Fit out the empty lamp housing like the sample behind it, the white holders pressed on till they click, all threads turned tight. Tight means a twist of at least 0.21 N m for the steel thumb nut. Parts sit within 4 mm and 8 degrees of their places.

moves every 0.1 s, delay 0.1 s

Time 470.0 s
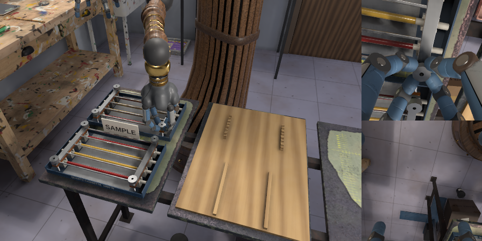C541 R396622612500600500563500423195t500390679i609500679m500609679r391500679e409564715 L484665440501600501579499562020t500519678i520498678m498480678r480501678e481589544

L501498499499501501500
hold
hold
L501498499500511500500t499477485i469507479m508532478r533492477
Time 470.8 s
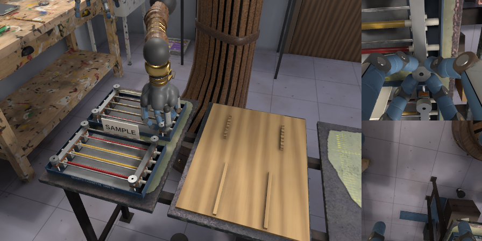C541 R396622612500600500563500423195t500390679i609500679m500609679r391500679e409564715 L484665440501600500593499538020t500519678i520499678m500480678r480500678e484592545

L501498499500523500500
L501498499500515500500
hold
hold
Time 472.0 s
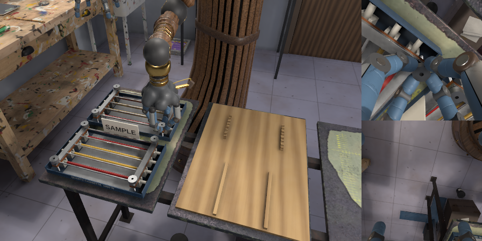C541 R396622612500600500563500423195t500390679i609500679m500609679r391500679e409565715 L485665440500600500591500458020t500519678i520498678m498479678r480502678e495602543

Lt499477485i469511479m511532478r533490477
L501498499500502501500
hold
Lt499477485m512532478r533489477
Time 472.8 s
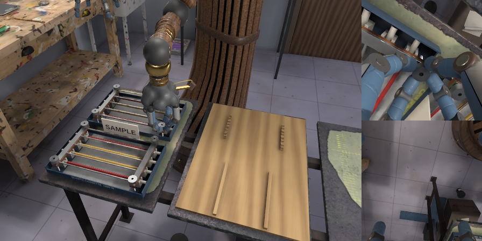C541 R396622612500600500563500423195t500390679i609500679m500609679r391500679e409565715 L484665440500600500586500449020t500519679i520497678m497479678r480503678e497604543

L501498500500508501500t499477485i468514478m514533477r532486477
Lt498477486i468515478m515533478r532485478
Lt498477485r531484478
Lt498477485m516533477r531483478
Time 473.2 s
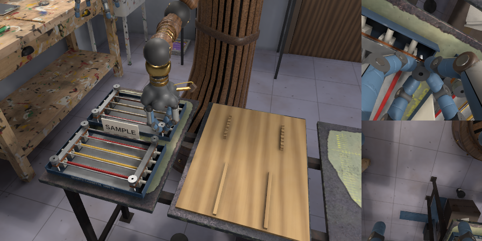C541 R396622612500600500563500423195t500390679i609500679m500609679r391500679e409565715 L484665440500600500582500443020t500519678i521497678m497479678r481503678e498605543

L501498500500503500500t499482490i473508483m508527483r526491483
L501498500500506500500t500494497i491504496m504509496r509496496e499498499
L501498501500508500500t500501500i500501500m500499500r499500500
L501498501500509500500t500501500i501502500
L501498500500509500500t500501500i502502500m501498500r498498500
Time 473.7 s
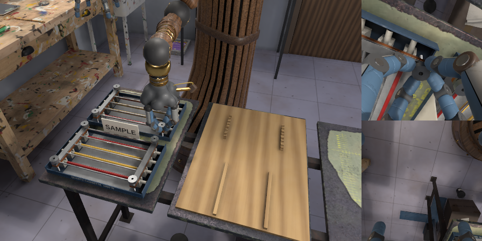C541 R396622612500600500563500423195t500390679i609500679m500609679r391500679e410564715 L484665440500600500579500439022t500521679i522495679m495478679r480506679e499604543

L502496500t500501499i502501499m501498499r499498499
L502492500t500505499i505501499m502495499r495498499
L501485500t500505500i504502500m503495500r494497500
L501480500m503497501r495496501
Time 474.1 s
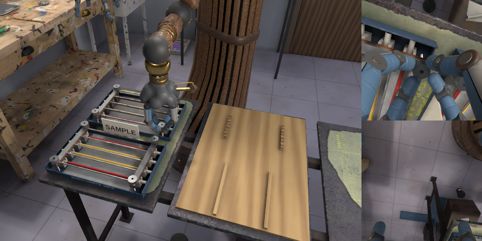C541 R396622612500600500563500423195t500390679i609500679m500609679r391500679e410564715 L484663440500600500574500433028t500523678i525497678m497476678r477504678e500605542

L499484502500496500500e490493500
L497490503500489500500t500501500i500501500
L494495505500480500500
L493498506500471500500
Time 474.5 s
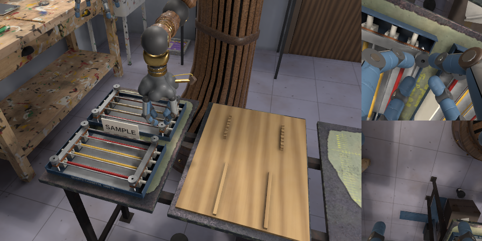C541 R396622612500600500563500423195t500390679i609500679m500609679r391500679e409564715 L483656441500600500579500438035t500527679i527499679m499472679r472500679e496603543

L490499508500461500500e477482510
L488499510500453500500e472477512
L484499512500451500500e473475514
L483500513500451500500e474475513
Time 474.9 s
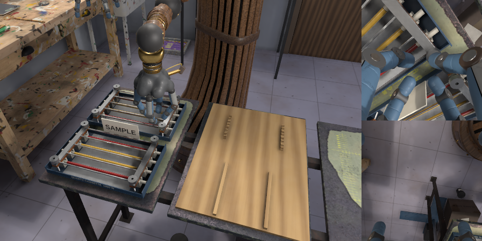C541 R396622612500600500563500423195t500390679i609500679m500609679r391500679e409564714 L478656445500600500600500500035t500527679i527500679m499472679r472500679e485593549

L480499514500451500500e475474513
L478499514500452500500e477474513
L477499514500453500500e478473512
L476500514500454500500e480473510
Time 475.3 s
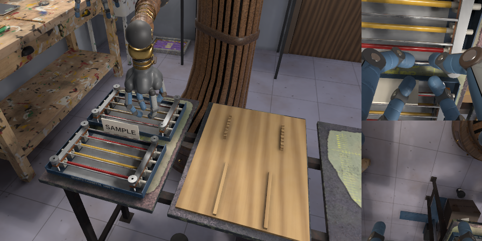C541 R396622612500600500563500423195t500390679i609500679m500609679r391500679e409564714 L469656450500600500580501560035t500527679i527500679m499472679r472500679e477585554

L475499513500455500500
L476499511500455500500
L476499510501456500500
L475499508500457500500e485475501
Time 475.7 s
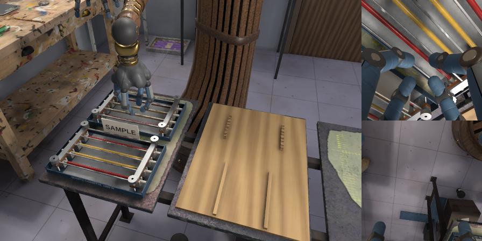C541 R396622612500600500563500423195t500390679i609500679m500609679r391500679e409564714 L457656456500600500515500599035t500527679i527500679m499472679r472500679e468572559

L475499507500458500500
L475499506500458500500
L476499505500458500500
L476499504500458500500e492482495
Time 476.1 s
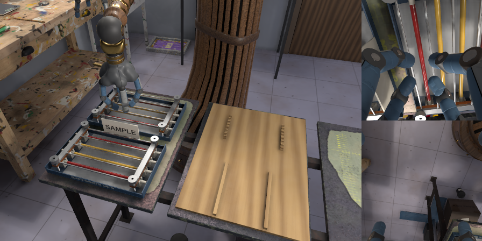C541 R396622612500600500563500423195t500390679i609500679m500609679r391500679e409565714 L447656459500600500459500591035t500527679i527500679m499472679r472500679e463564559

L477499503500459500500e490476492
L477499501499460501500e491478492
L478499501499460501500e494485492
L480499501500459500500e496489490
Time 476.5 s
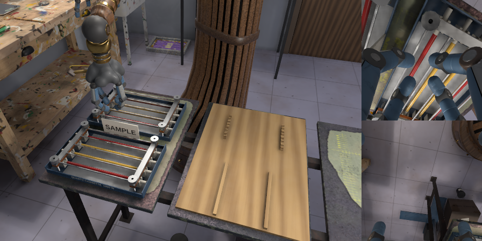C541 R396622612500600500563500423195t500390679i609500679m500609679r391500679e409564714 L436656460500600500414500550035t500527679i527500679m499472679r472500679e460555557

L481499500500458500500e497491489
L483500499500458501500e498493490
L485501500500458501500e499495490
L487502500500460500500e500497491
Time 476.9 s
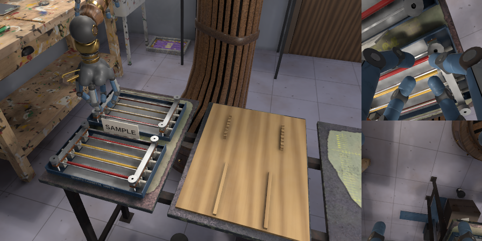C541 R396622612500600500563500423195t500390679i609500679m500609679r391500679e409564714 L426656460500600500402500482035t500527679i527500679m499472679r472500679e458550552

L489503500500463500500e500498490
L492503500500469500500e501500492
L493502500499479500500e501501494
L496503500499488501500
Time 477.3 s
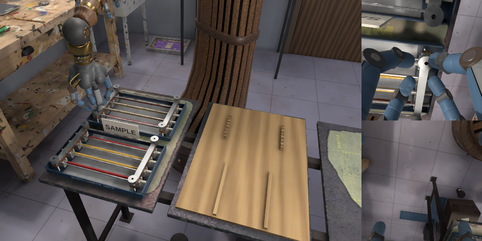C541 R396622612500600500563500423195t500390679i609500679m500609679r391500679e409564714 L421658460500600501421501439035t500527679i527500679m499472679r472500679e458549550

L499501500500495501500
hold
hold
hold
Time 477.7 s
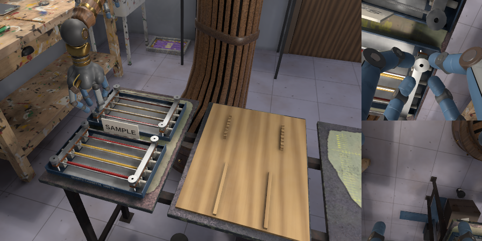C541 R396622612500600500563500423195t500390679i609500679m500609679r391500679e409564714 L420659460500600500428500430035t500527679i527500679m499472679r472500679e458549549

L501502500500496500500
L501504500500493500500
L502508500500492500500
L502511500500491500500
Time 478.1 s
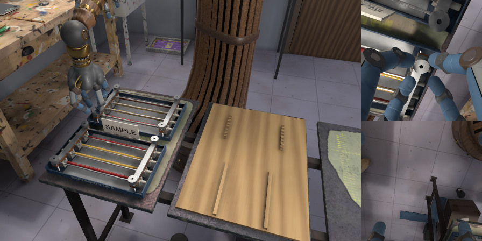C541 R396622612500600500563500423195t500390679i609500679m500609679r391500679e409564714 L419660460500600500433500426035t500527679i527500679m499472679r472500679e458550549

L502510500500491500500
L501507500500492501500t500497500i498500500m501503500r503500500
L501503500500495501500t500495500i495500500m501505500r505500500
L502501500t500495500m500505500r506500500
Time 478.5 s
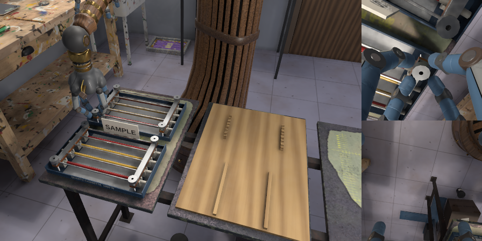C541 R396622612500600500563500423195t500390679i609500679m500609679r391500679e409564714 L419664460500600500443500418032t500526679i526500679m500474679r474500679e459552548

Lt500495500i495500500m500505500r506500500
Lt500495500i495500500m500501500r506500500
Lt500499500i499500500m500502499r502500499
Lt500492495i487500493m500515492r514500492
Lt500483489i474500484m500528484r527500483
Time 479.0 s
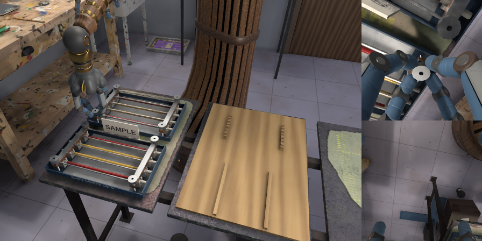C541 R396622612500600500563500423195t500390679i609500679m500609679r391500679e409564714 L419664460500600500443500418025t500521680i522500680m500476680r478500680e459552548

Lt500477485i467500477m500534477r534500476
Li468500478
Lt500479487m500533478r533498478
Lm501532479
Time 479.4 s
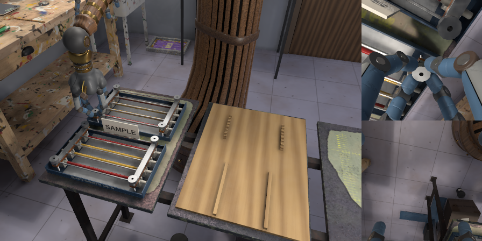C541 R396622612500600500563500423195t500390679i609500679m500609679r391500679e409564714 L420665460500600500443500418020t500519677i520499678m499479678r480502678e459553548

L502497500i470502480
hold
hold
L502497500500501500500
Lm502532479r533496478
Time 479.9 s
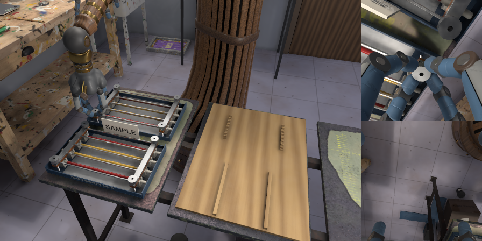C541 R396622612500600500563500423195t500390679i609500679m500609679r391500679e409564715 L420665460500600500443500418020t500519678i520499678m499479678r480502678e459553548

L502497500500502500500
L502497500500504500500
L502497500499513500500
L502497500499524500500i470504480m503532479r533495478
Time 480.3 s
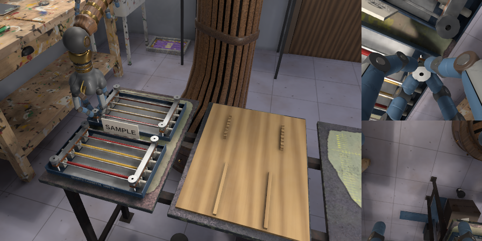C541 R396622612500600500563500423195t500390679i609500679m500609679r391500679e409564715 L420665460500600500438500421020t500519678i520498678m498479678r480502678e459553548

L502497499500535500500e508520501
L502497500500544500500e511528501
L502497500500548500500
L502497500500549500500
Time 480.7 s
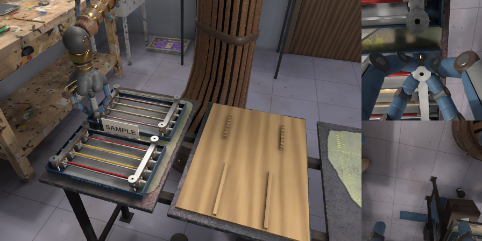C541 R396622612500600500563500423195t500390679i609500679m500609679r391500679e409564715 L420665460500600500406500467020t500519678i520499678m498480678r480501678e462560550

L502497499500548500500m504531479r533494477
L502497499500547500500e503507497
L502497499500544501500
L502497499500541501500
